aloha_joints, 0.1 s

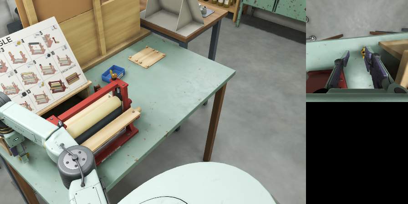R joints 33 94 -89 43 -88 94 -75, 906 -142 57, 0 0 -100, 100 -9 0, 43. Torso joints 616. Base. Camera 100 46 928, 48 -56 -67, -76 -66 0
[0.578, 1.638, -1.551, 0.745, -1.541, 1.633, -1.309, 0.35, 0.616, 0.000, 0.000, 0.000]

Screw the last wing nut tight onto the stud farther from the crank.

[0.581, 1.638, -1.551, 0.732, -1.541, 1.634, -1.325, 0.43, 0.616, 0.000, 0.000, 0.000]
